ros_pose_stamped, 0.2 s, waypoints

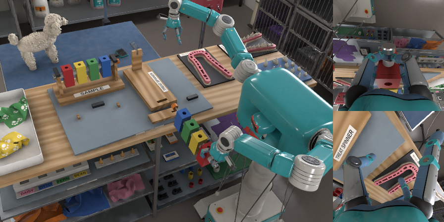R 214 -767 222, 1 -2 -100, -100 -5 -1, 74, tips 0 -43 123, 93 0 111, 0 44 123, -93 0 111. L 425 51 133, 3 -30 -95, 65 73 -21, 36, tips 0 9 121, 10 0 123, 0 -40 123, -39 0 122. Base. Camera 1052 742 1256, -35 -63 -69, -90 44 6
right_pose: {position: {x: 0.2138, y: -0.7671, z: 0.2216}, orientation: {x: 0.725, y: -0.689, z: 0.011, w: 0.006}}
right_gripper: {position: 0.0736}
right_thumb: {thumb_x: 0.0000, thumb_y: -0.0430, thumb_z: 0.1227}
right_index: {index_x: 0.0934, index_y: 0.0000, index_z: 0.1111}
right_middle: {middle_x: 0.0000, middle_y: 0.0440, middle_z: 0.1229}
right_ring: {ring_x: -0.0932, ring_y: 0.0000, ring_z: 0.1113}
left_pose: {position: {x: 0.4248, y: 0.0508, z: 0.1333}, orientation: {x: 0.343, y: 0.927, z: -0.135, w: 0.066}}
left_gripper: {position: 0.0359}
left_thumb: {thumb_x: 0.0000, thumb_y: 0.0093, thumb_z: 0.1213}
left_index: {index_x: 0.0101, index_y: 0.0000, index_z: 0.1226}
left_middle: {middle_x: 0.0000, middle_y: -0.0400, middle_z: 0.1226}
left_ring: {ring_x: -0.0395, ring_y: 0.0000, ring_z: 0.1223}
base: {forward: 0.0000, left: 0.0000, turn_left: 0.000}

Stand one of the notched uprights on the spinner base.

right_pose: {position: {x: 0.2130, y: -0.7670, z: 0.2218}, orientation: {x: 0.725, y: -0.689, z: 0.011, w: 0.006}}
right_gripper: {position: 0.0740}
right_thumb: {thumb_x: 0.0000, thumb_y: -0.0432, thumb_z: 0.1227}
right_index: {index_x: 0.0961, index_y: 0.0000, index_z: 0.1085}
right_middle: {middle_x: 0.0000, middle_y: 0.0438, middle_z: 0.1229}
right_ring: {ring_x: -0.0960, ring_y: 0.0000, ring_z: 0.1084}
left_pose: {position: {x: 0.4241, y: 0.0506, z: 0.1357}, orientation: {x: 0.342, y: 0.925, z: -0.147, w: 0.072}}
left_gripper: {position: 0.0212}
left_thumb: {thumb_x: 0.0020, thumb_y: -0.0125, thumb_z: 0.1063}
left_index: {index_x: -0.0269, index_y: 0.0080, index_z: 0.0890}
left_middle: {middle_x: 0.0080, middle_y: 0.0030, middle_z: 0.0995}
left_ring: {ring_x: 0.0035, ring_y: 0.0030, ring_z: 0.0984}
base: {forward: -0.0026, left: 0.0000, turn_left: 0.000}
